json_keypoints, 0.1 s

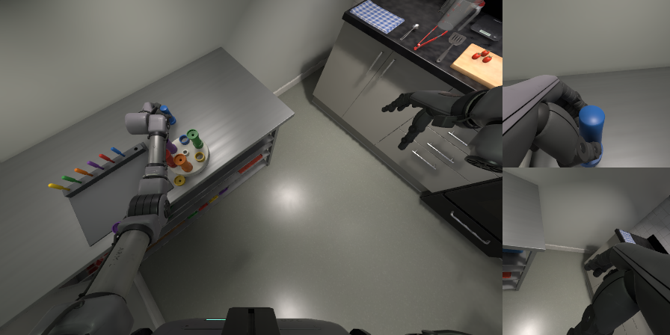R 486 -386 1226, 0 0 -100, 100 0 0, 96, tips 15 -12 123, 26 105 124, 5 106 125, -16 106 122, -40 102 103. L 741 401 955, 45 -33 -83, -65 -76 -5, 28, tips 15 -23 124, 22 -66 125, 5 -66 125, -11 -40 59, -27 -37 54. Base. Head 0 69. Camera 216 0 1614, 36 0 -93, 0 -100 0
{"right": {"points": [485.7, -386.1, 1345.7, 427.6, -386.0, 1225.7, 543.6, -386.0, 1225.7], "thumb": [15.0, -12.1, 123.1], "index": [25.9, 105.4, 124.4], "middle": [5.0, 106.3, 125.3], "ring": [-16.1, 106.2, 121.7], "little": [-39.7, 102.0, 103.2]}, "left": {"points": [687.6, 441.0, 1055.1, 725.5, 383.4, 954.1, 756.7, 419.4, 956.5], "thumb": [14.5, -23.5, 124.4], "index": [22.2, -66.2, 125.0], "middle": [5.0, -65.9, 125.3], "ring": [-11.5, -40.2, 59.5], "little": [-27.1, -37.4, 54.2]}, "base": [0.0, 0.0, 0.000], "head": [0.003, 1.201]}

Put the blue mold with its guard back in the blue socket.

{"right": {"points": [485.8, -386.1, 1345.8, 427.8, -386.1, 1225.8, 543.8, -386.1, 1225.9]}, "left": {"points": [672.6, 438.5, 1077.6, 706.5, 398.2, 968.5, 729.4, 421.5, 972.0], "thumb": [16.0, -42.8, 119.5], "index": [21.2, -57.6, 122.6], "middle": [5.0, -55.1, 121.4], "ring": [-11.4, -41.1, 57.4], "little": [-27.1, -38.4, 52.8]}}
